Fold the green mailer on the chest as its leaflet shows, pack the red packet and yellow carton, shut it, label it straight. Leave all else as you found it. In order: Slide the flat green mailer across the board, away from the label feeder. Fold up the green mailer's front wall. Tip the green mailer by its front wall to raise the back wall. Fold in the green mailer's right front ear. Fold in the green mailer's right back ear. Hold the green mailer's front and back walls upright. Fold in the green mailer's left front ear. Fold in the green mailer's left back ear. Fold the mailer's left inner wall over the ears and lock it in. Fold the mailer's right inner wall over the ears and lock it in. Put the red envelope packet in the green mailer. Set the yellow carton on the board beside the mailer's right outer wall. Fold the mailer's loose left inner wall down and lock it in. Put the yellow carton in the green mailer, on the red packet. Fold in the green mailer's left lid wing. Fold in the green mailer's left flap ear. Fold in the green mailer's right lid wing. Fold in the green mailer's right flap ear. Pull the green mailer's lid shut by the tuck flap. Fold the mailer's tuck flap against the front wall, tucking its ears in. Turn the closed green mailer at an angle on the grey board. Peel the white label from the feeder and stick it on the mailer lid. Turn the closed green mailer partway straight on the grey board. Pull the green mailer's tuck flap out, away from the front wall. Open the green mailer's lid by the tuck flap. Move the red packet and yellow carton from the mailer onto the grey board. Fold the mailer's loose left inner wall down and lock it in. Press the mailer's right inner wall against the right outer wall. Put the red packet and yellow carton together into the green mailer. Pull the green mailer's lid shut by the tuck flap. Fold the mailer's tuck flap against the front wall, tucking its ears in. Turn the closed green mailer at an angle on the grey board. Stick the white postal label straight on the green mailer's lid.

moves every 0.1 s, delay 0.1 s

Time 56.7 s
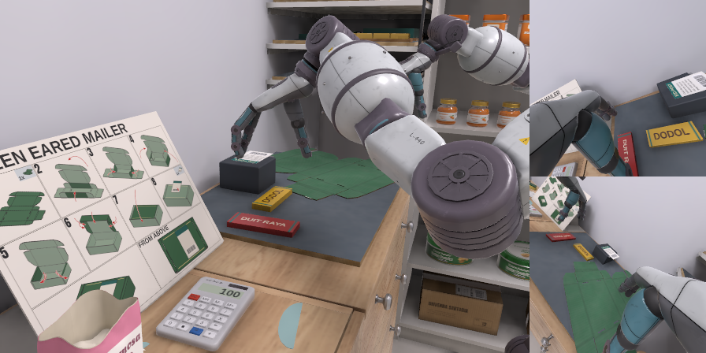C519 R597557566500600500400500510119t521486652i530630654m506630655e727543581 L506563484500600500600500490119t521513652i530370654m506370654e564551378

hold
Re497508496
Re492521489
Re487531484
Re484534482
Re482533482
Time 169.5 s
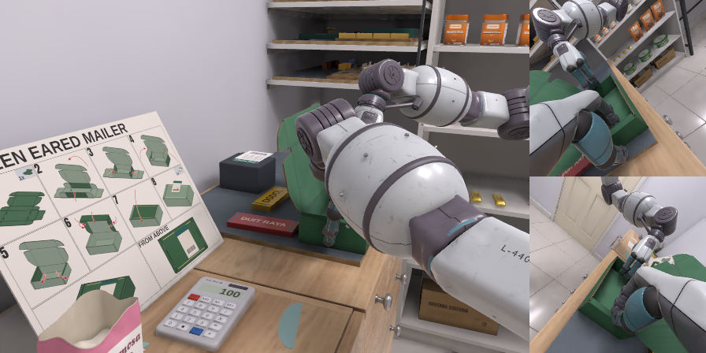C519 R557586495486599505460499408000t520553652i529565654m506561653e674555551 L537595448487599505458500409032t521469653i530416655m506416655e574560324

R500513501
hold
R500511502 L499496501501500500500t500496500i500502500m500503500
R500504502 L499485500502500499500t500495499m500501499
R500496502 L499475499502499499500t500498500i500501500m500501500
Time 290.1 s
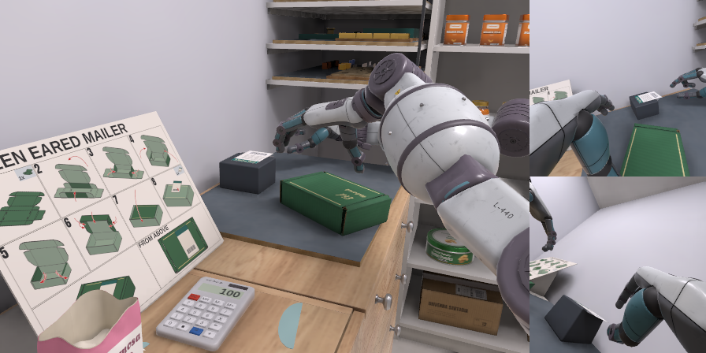C519 R518580568416546471457411485020t521529653i523583655m509554593e658557525 L531566480493592540589523461119t521528643i530356645m506356646e575559338

R497502501t500501500i500499500 L492495491499519505500t501492506i500510506m500508506
R498502498t500504499i500498499m500500499 L493496491500519505500t500489507i500511507m500510507e487477472
R498501498t500502500i500502500m500500501 L492496491500519505500i500511506m500511506e487475474
R498502498 L492497490500519505500t500493503i500511504m500512503
R497501498 L492496491499519505500t500493503i500511502m500511501
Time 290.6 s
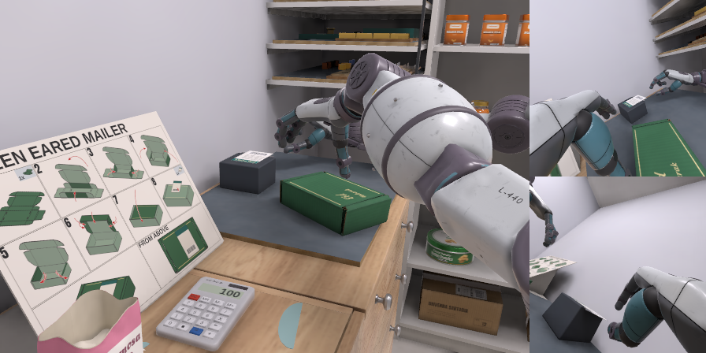C519 R516581568416546471456411485014t522533653i523581654m508554592e656557525 L528564476497592539569530434119t521517651i530370653m506369654e569548325

R498502498i499501500 L492497491499519506500t500491503i500510501m500511500
R498502498 L492497491499520506500t500489502i500509500m500511500
R498502498 L492497491500519505500t500490501i500509500m500511500
R497501498 L492496491500519505500t500490500i500510500m500511500
R497502498 L492496491499519505500t500491500i500510500m500511500
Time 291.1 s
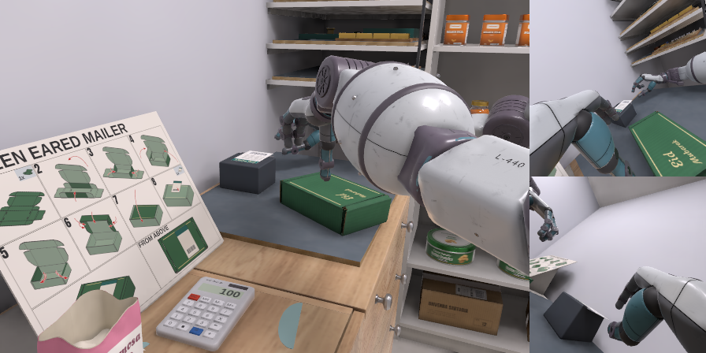C519 R515581567416546471456411485015t522533653i523583654m508554593e655557524 L524562472500593538540535415095t521503654i530387655m506387655e563536318

R497502498 L492496492499519505500t500490500i500510500m500511500
R498502498 L492497492499519505500t500490500i500510500m500511500
R498501498 L492498492499519505500t500491500i500510500m500511500
R498501498 L492496492499519506500t500491500i500511500m500511500
R498501498 L494497492499518505500t500491500i500511500m500506500
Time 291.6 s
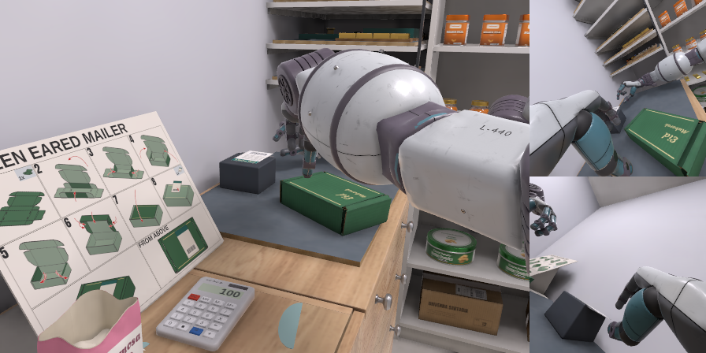C519 R514582566416546471456411485015t522533653i523583654m508554593e654556523 L521561467502593536506536407064t521488654i530403655m506404655e561531319

L496498495499512503500t500491500i500506500m500505500
Lt500490500i500505500m500504500
Lt500490500
Lt500498499i500504499
R500500500 Lt500499500i500500499
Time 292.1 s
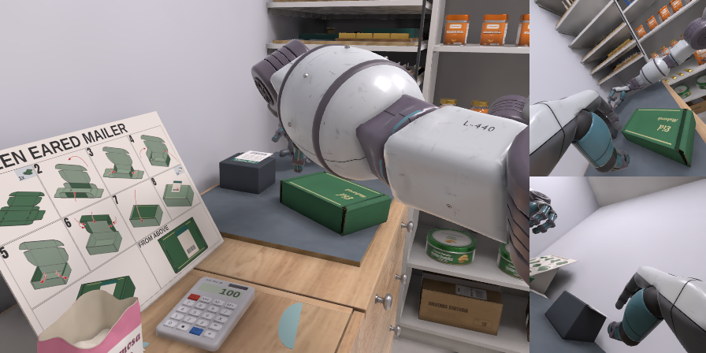C519 R513583565416546471456411485015t522533653i523583654m508554593e654556523 L520560465503594535491535407041t521474654i530413655m506412655e560531321

Lt500498500i500499500
L499501499t500495500i500501500m500501500
Lt500498500i500500501
Lt500499500
Li500499500
L500501500
